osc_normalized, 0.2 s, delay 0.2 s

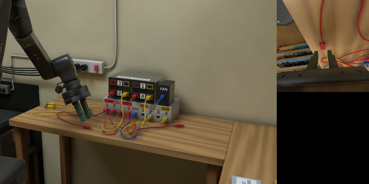R 421 -242 48, -12 -42 -90, 96 -28 0, 26. Camera -706 -683 494, 94 19 -27, 20 -98 2

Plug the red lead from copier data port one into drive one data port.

[0.006, -0.002, -0.092, -0.013, -0.003, 0.015, 0.53]
